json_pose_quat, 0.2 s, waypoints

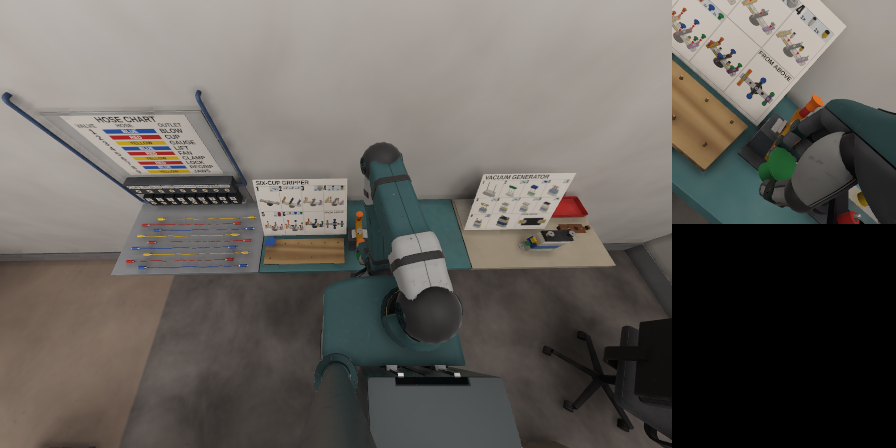R 328 69 129, 8 9 -99, 99 9 9, 20, tips 15 28 124, 24 64 126, 6 62 125. Head 0 62. Camera 5 173 1037, 47 0 -88, 0 -100 0
{"arm": {"position": [0.328, 0.069, 0.129], "rotation": [0.001, 0.672, 0.739, 0.058], "gripper": 0.020, "thumb": [0.015, 0.028, 0.124], "index": [0.024, 0.064, 0.126], "middle": [0.006, 0.062, 0.125]}, "head": [0.001, 1.083]}

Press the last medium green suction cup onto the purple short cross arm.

{"arm": {"position": [0.356, -0.017, 0.148], "rotation": [0.011, 0.773, 0.631, 0.055], "gripper": 0.017, "thumb": [0.016, 0.030, 0.124], "index": [0.024, 0.062, 0.125], "middle": [0.006, 0.061, 0.125]}}
